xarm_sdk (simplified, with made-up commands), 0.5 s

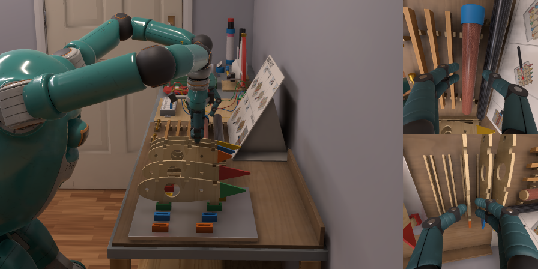R 490 60 123, -1 13 -99, 0 99 13, 15, tips 0 -16 145, 12 15 147, -12 15 147. L 507 422 95, 3 0 -100, 100 1 3, 42, tips 0 30 146, 12 -29 147, -12 -29 147. Base. Camera 504 -1585 628, 0 96 -29, 100 0 1
right.set_servo_cartesian([489.7, 60.1, 123.1, 172.3, -0.4, -179.8])
right.set_gripper_position(99)
right.move_thumb(0.0, -16.3, 145.4)
right.move_index(11.5, 15.5, 146.5)
right.move_middle(-11.5, 15.4, 146.5)
left.set_servo_cartesian([506.6, 422.4, 95.4, 178.3, 0.0, 90.7])
left.set_gripper_position(284)
left.move_thumb(0.0, 30.4, 145.9)
left.move_index(11.5, -28.9, 146.8)
left.move_middle(-11.5, -28.9, 146.8)
base.move(0.0, 0.0, 0.0)

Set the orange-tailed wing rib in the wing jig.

right.set_servo_cartesian([489.3, 60.0, 94.3, 172.0, 0.2, -180.3])
right.set_gripper_position(102)
right.move_thumb(0.0, -16.6, 145.3)
right.move_index(11.5, 15.2, 146.5)
right.move_middle(-11.5, 15.7, 146.5)
left.set_servo_cartesian([506.6, 422.3, 95.3, 178.3, 0.0, 90.7])
left.set_gripper_position(287)
left.move_thumb(0.0, 30.3, 145.9)
left.move_index(11.5, -29.0, 146.9)
left.move_middle(-11.5, -29.0, 146.9)
base.move(-0.1, 0.1, 0.0)
